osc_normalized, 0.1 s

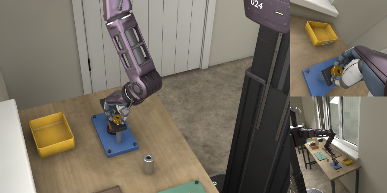R 408 -239 115, 0 -1 -100, 14 -99 1, 21, tips 10 23 104, 20 55 105, 5 59 105, -8 36 47, -18 35 43. Base. Camera 930 441 939, -51 -55 -65, -73 68 0

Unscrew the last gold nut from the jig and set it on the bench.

[-0.003, 0.001, 0.004, 0.000, 0.002, 0.326, 0.84, 0.000, 0.000, 0.000, 0.000, 0.000, 0.000, 0.000, 0.000, 0.000, 0.000, 0.000, 0.000, 0.000, 0.000, 0.000, 0.000, 0.000, 0.000]
